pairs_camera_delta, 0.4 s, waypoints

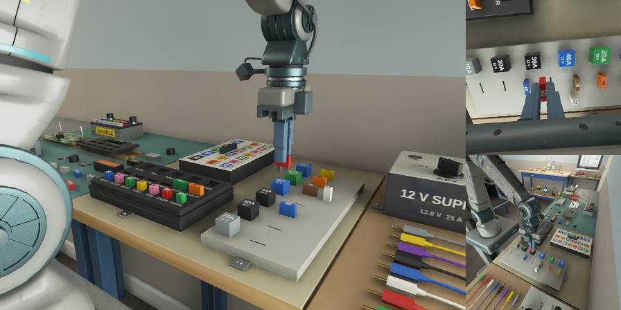R 89 -1 572, 1 96 28, 56 -24 79, 8. Base. Camera 275, 0 -96 -29

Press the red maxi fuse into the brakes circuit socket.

position x=-150 y=-55 z=+13 rotation rx=-0.1 ry=-0.1 rz=+0.1 grip=-8 | base forward=+0 left=+0 turn_left=+0.0
